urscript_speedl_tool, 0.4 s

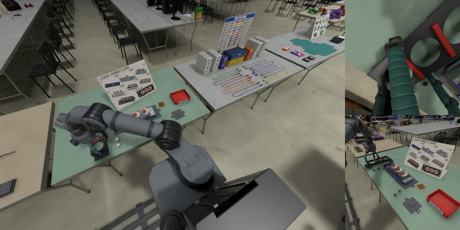R -506 762 305, 1 100 0, -46 0 89, 119. Base. Camera 799, 0 81 59, 100 0 0

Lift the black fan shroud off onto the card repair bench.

speedl(in_tool([0.001, -0.001, 0.040, 0.00, 0.00, 0.00]), a=5)
rq_move(56)
set_base([0.000, 0.000, 0.000])
